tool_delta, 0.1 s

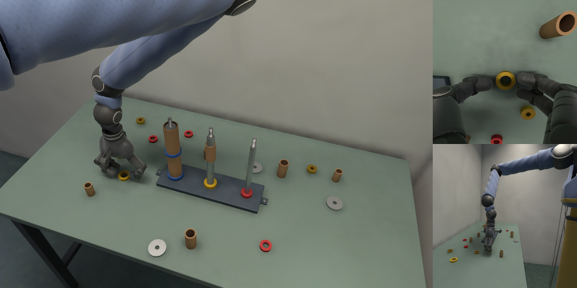R -293 840 689, -1 100 0, -95 -1 31, 43, tips 0 -33 159, 15 32 161, -15 32 160. Base. Camera 859, 2 71 71, 100 -2 0

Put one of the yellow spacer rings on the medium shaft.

R500500512500500500501t500500500i500500500m500500500
